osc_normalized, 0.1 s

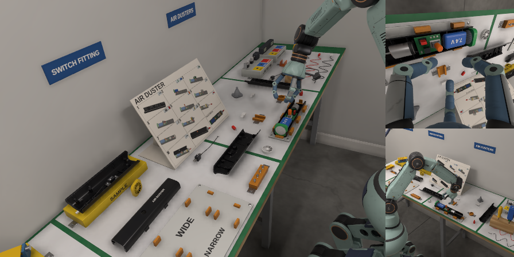R 431 -95 919, 3 46 -89, 33 83 45, 53, tips 0 -34 147, 30 17 147, -30 17 147. Base. Camera -105 837 1498, 65 -52 -55, -68 -72 -12

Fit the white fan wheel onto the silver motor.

[0.001, 0.085, 0.000, -0.119, -0.103, 0.092, 0.25, 0.000, 0.000, 0.000, 0.000, 0.000, 0.000, 0.000, 0.000, 0.000, 0.000, 0.000, 0.000]
